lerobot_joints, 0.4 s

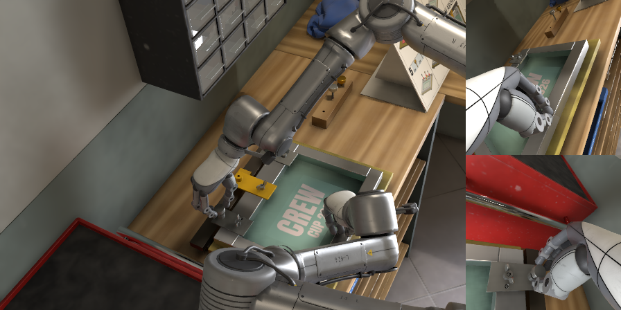R joints 98 40 -109 93 91 -22 18, 715 -17 903, 0 0 -100, 55 83 0, 20, tips 15 32 134, 25 68 135, 7 67 135, -11 43 71. L joints 91 32 -108 134 26 -64 102, 435 -84 878, 1 -1 -100, -74 67 -1, 0, tips 18 -46 132, 24 -56 134, 6 -57 134, -11 -61 131. Torso joints 680. Base. Camera 222 631 1926, 38 -57 -73, -89 -45 -11
{"right_j1.pos": 97.7, "right_j2.pos": 40.2, "right_j3.pos": -109.0, "right_j4.pos": 92.6, "right_j5.pos": 91.4, "right_j6.pos": -22.1, "right_j7.pos": 18.2, "right_grip.pos": 19, "right_thumb_x.pos": 15.4, "right_thumb_y.pos": 31.6, "right_thumb_z.pos": 134.3, "right_index_x.pos": 25.2, "right_index_y.pos": 68.3, "right_index_z.pos": 135.2, "right_middle_x.pos": 6.6, "right_middle_y.pos": 66.9, "right_middle_z.pos": 134.8, "right_ring_x.pos": -10.7, "right_ring_y.pos": 43.3, "right_ring_z.pos": 71.0, "left_j1.pos": 91.3, "left_j2.pos": 32.0, "left_j3.pos": -108.0, "left_j4.pos": 134.3, "left_j5.pos": 26.1, "left_j6.pos": -63.7, "left_j7.pos": 102.5, "left_grip.pos": 0, "left_thumb_x.pos": 17.9, "left_thumb_y.pos": -45.8, "left_thumb_z.pos": 132.4, "left_index_x.pos": 24.4, "left_index_y.pos": -56.4, "left_index_z.pos": 133.8, "left_middle_x.pos": 6.2, "left_middle_y.pos": -57.4, "left_middle_z.pos": 133.9, "left_ring_x.pos": -11.3, "left_ring_y.pos": -61.5, "left_ring_z.pos": 131.3, "t1.pos": 679.5, "forward.pos": 0.0, "left.pos": 0.0, "turn_left.pos": 0.0}

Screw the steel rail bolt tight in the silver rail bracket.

{"right_j1.pos": 91.7, "right_j2.pos": 41.2, "right_j3.pos": -103.0, "right_j4.pos": 98.7, "right_j5.pos": 54.7, "right_j6.pos": -40.5, "right_j7.pos": 70.9, "right_grip.pos": 2, "right_thumb_x.pos": 17.0, "right_thumb_y.pos": 47.7, "right_thumb_z.pos": 129.2, "right_index_x.pos": 24.8, "right_index_y.pos": 62.7, "right_index_z.pos": 133.2, "right_middle_x.pos": 6.6, "right_middle_y.pos": 61.9, "right_middle_z.pos": 132.3, "right_ring_x.pos": -10.7, "right_ring_y.pos": 43.4, "right_ring_z.pos": 65.8, "left_j1.pos": 90.5, "left_j2.pos": 31.7, "left_j3.pos": -108.6, "left_j4.pos": 133.8, "left_j5.pos": 25.5, "left_j6.pos": -63.6, "left_j7.pos": 102.4, "left_grip.pos": 1, "left_thumb_x.pos": 17.9, "left_thumb_y.pos": -48.5, "left_thumb_z.pos": 131.5, "left_index_x.pos": 24.3, "left_index_y.pos": -56.0, "left_index_z.pos": 133.7, "left_middle_x.pos": 6.2, "left_middle_y.pos": -59.2, "left_middle_z.pos": 134.5, "left_ring_x.pos": -11.3, "left_ring_y.pos": -62.2, "left_ring_z.pos": 131.3, "t1.pos": 677.3, "forward.pos": 0.0, "left.pos": 0.1, "turn_left.pos": 0.0}
